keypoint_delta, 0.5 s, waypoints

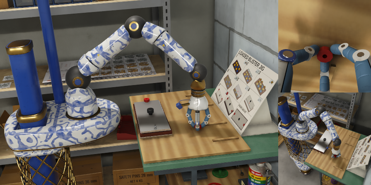R 214 736 1329, -1 100 0, 21 0 98, 25, tips 0 -19 146, 18 10 147, -18 11 146. Base. Camera 766, -3 39 92, 100 6 0

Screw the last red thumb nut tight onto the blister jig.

R486447499506500513495499485t500506498i493496497m506497497
